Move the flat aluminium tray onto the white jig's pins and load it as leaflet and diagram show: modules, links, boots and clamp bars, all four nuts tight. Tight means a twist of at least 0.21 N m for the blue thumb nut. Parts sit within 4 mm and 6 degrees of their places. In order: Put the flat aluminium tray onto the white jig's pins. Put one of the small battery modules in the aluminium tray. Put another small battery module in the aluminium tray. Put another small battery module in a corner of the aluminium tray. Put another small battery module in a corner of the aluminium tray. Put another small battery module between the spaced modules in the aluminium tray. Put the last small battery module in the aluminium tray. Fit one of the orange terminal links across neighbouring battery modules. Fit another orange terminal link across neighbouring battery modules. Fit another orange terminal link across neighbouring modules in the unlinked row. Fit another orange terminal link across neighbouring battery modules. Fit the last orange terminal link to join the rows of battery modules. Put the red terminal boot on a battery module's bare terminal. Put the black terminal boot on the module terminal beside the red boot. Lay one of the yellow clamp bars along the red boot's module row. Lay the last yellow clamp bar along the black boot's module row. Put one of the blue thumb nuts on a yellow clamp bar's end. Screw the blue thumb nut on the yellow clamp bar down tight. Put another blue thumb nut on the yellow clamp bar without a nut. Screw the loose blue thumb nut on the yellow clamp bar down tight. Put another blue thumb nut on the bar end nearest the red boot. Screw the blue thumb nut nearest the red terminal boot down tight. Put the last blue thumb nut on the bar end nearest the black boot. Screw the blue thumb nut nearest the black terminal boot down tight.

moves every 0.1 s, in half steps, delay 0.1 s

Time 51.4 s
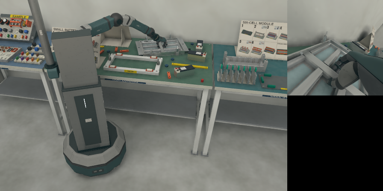C539 R534772766497596528596495527027t515527625i521571625m504568626e446680696

Rt503529488i499481494m501489495
Rt503528489
Rt503529489i499482495m500488496
R500500500
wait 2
R500498500
R500494500
R500492500
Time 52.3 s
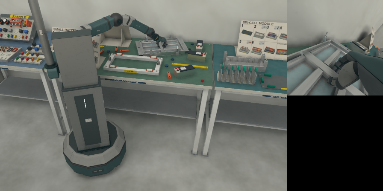C539 R534771766497596528596495527022t515529624i520567625m503566625e446680696

R499490498
R499490498
hold
Rt500519492
